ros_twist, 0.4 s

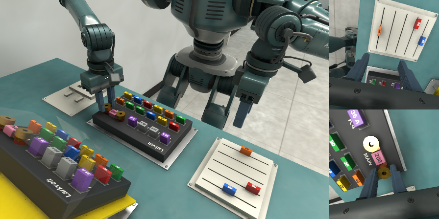R 467 -103 872, 0 0 -100, 99 -16 0, 25. L 373 270 957, 1 0 -100, 100 -1 1, 60. Base. Camera 815 303 1265, -68 -39 -61, -54 84 7

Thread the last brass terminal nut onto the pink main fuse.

right_twist: {linear: {x: 0.000, y: 0.000, z: 0.000}, angular: {x: 0.00, y: 0.00, z: 0.00}}
right_gripper: {position: 0.040}
left_twist: {linear: {x: 0.000, y: 0.000, z: 0.000}, angular: {x: 0.00, y: 0.00, z: 0.00}}
left_gripper: {position: 0.060}
cmd_vel: {linear: {x: 0.000, y: 0.000}, angular: {z: 0.000}}
